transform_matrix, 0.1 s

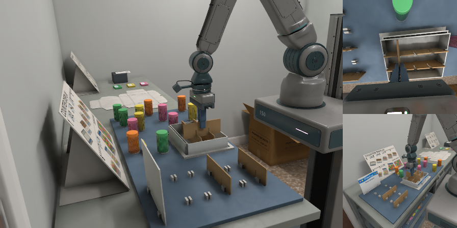R 422 -78 102, -1 0 -100, -3 -100 0, 2. Camera 827 777 467, -30 -90 -32, -94 34 -5
matrix: 1.000 -0.030 -0.006 0.422 -0.030 -1.000 0.000 -0.078 -0.006 0.001 -1.000 0.102; gripper: 0.002

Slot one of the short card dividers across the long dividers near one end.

matrix: 1.000 -0.030 -0.005 0.422 -0.030 -1.000 0.000 -0.078 -0.005 0.000 -1.000 0.085; gripper: 0.000
